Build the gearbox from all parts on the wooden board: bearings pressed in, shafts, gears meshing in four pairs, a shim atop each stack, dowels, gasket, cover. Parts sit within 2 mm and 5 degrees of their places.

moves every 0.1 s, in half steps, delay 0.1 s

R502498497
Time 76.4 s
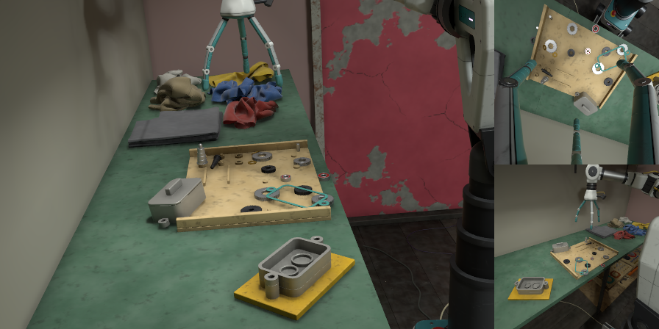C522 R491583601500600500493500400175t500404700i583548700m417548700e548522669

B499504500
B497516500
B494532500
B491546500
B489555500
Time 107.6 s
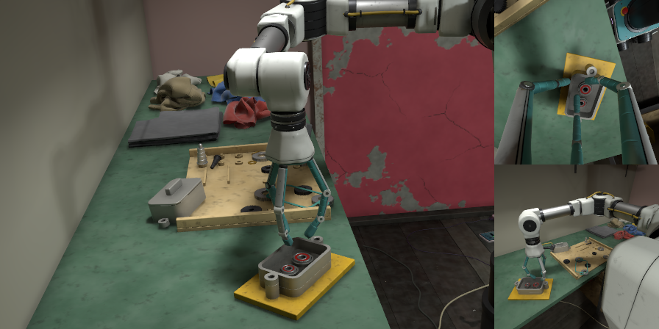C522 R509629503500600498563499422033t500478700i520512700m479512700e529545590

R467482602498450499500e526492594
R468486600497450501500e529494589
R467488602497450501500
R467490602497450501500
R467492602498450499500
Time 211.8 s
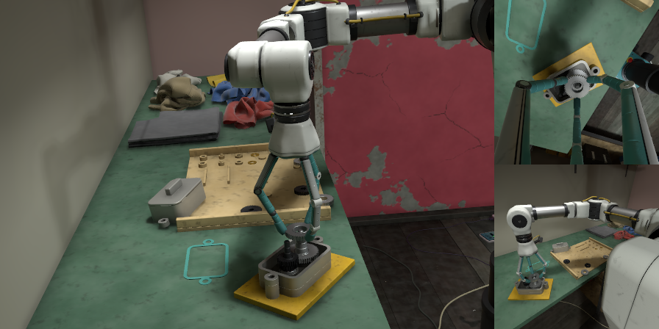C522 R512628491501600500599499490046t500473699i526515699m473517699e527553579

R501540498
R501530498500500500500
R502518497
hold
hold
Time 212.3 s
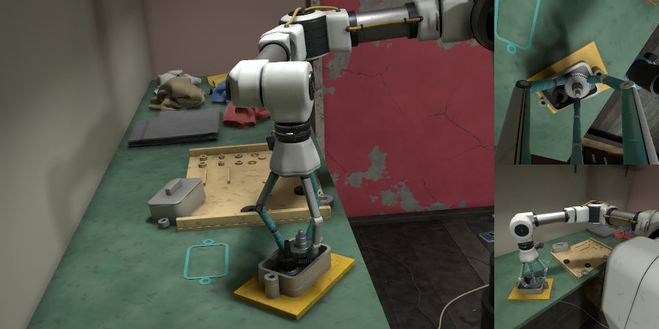C522 R512633491501600500599499490046t500473699i526515699m473517699e527556578

hold
R503500499t500504499i493496498m507495498
R503500499500502500500t500501500i500500501m500500501
Rt500499500i501501500m499501500
R501500498500500500500t500499500i501501500m499501500
R501498498t500498500i502501500m499501500
R501492498t500497500i502501500m498501500
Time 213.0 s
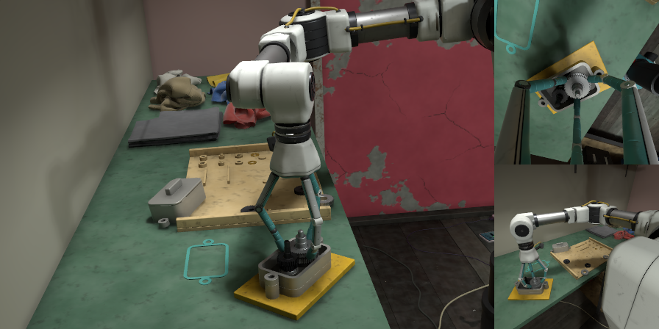C522 R513633491501600500599499489050t500471699i528516699m471518699e527556579

R501476498i502501500m498501500
R502460504500498500500t500497500
R503438521500492500500t500497500m500499500
R506422546500486500500
R509422579500480500500
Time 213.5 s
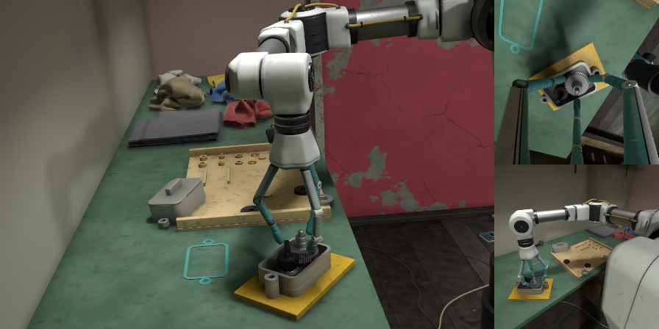C522 R513627493501600500600499492056t500466699i530517699m470518699e527552582

R511436606500476500500
R512456623500474500500
R513474633503474499500
R515488634503474499500
R516498636503474499500
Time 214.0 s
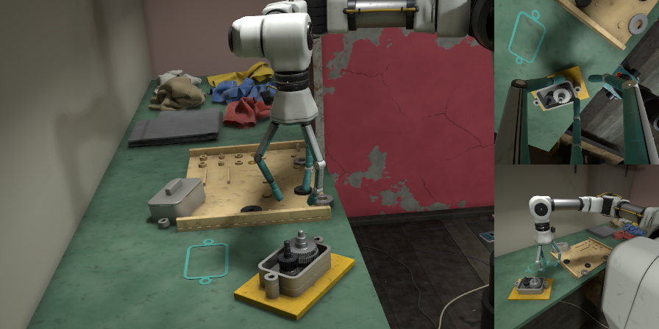C522 R515616516500600500600500509056t500465699i530517699m470518699e533547606

R516506636500474500500
R515514634500474500500
R515522634500474500500e579508616
R516528633503474499500
R514534632503474499500
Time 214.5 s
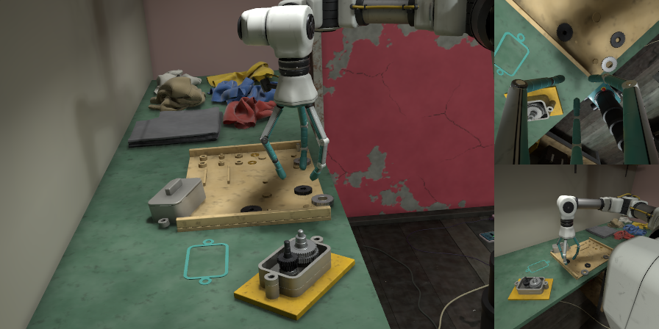C522 R518619545500600499596500528056t500465699i530517699m470518699e548549631

R514542627503474499500
R514554624500474500500
R513564615500474500500
R512572593500478500500
R508572566502482501500
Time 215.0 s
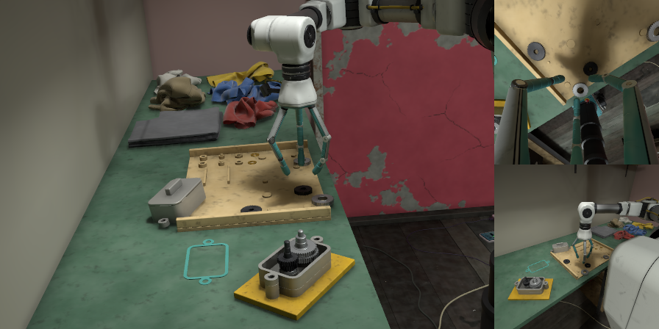C522 R521631573500600499589500547056t500465699i530517699m470518699e567554648

R505560536502488501500
R502544515
R503524502
hold
hold
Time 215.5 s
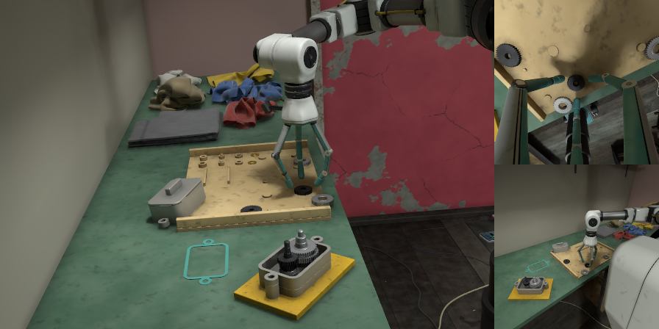C522 R521640578500600500586500551056t500465699i530517699m470518699e571557650

hold
R499508497
R499518497
R499522497e498504496
R502520497
